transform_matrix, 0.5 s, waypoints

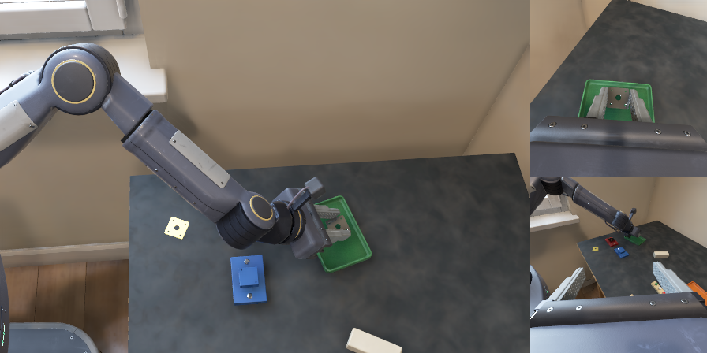R 388 -162 284, 44 80 -40, 89 -43 13, 110. L 738 232 45, 73 26 -63, 34 -94 0, 34. Camera 558 -239 1056, 5 49 -87, 100 -3 4
right matrix: 0.067 0.894 0.443 0.388 0.413 -0.429 0.803 -0.162 0.908 0.130 -0.398 0.284; gripper: 0.110
left matrix: 0.593 0.344 0.728 0.738 0.221 -0.939 0.263 0.232 0.774 0.005 -0.633 0.045; gripper: 0.034

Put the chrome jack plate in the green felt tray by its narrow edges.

right matrix: 0.065 0.894 0.443 0.388 0.413 -0.429 0.804 -0.162 0.908 0.130 -0.397 0.284
left matrix: 0.593 0.343 0.728 0.738 0.220 -0.939 0.263 0.231 0.774 0.004 -0.633 0.029; gripper: 0.024
